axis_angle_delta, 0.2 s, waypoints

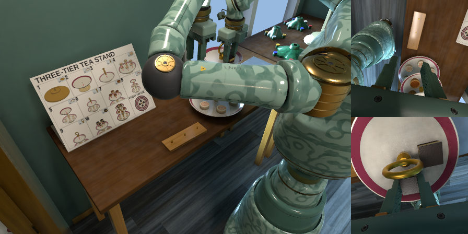R 409 -49 272, -1 0 -100, -19 -98 0, 27. L 398 193 374, 0 0 -100, 97 -26 0, 41. Base. Camera 4 751 752, 48 -57 -67, -76 -65 0

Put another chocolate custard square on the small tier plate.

right position: 0.0 -0.1 -0.3; rotation: 0.42 -0.24 0.88 0.6; gripper: 2.7
left position: 0.0 -0.1 0.0; rotation: -0.09 -0.48 0.87 0.3
base: 0.0 0.0 0.0
